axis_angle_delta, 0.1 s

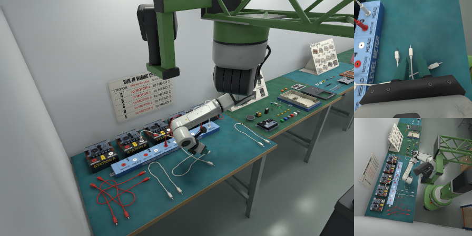R 595 -102 56, 11 -65 -75, -99 -17 0, 26. Base. Camera -74 448 812, 73 -43 -53, -54 -84 -5

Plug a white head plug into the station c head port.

position: 3.1 -1.2 -0.7; rotation: 0.98 0.18 0.00 2.2
base: 0.0 0.0 0.0
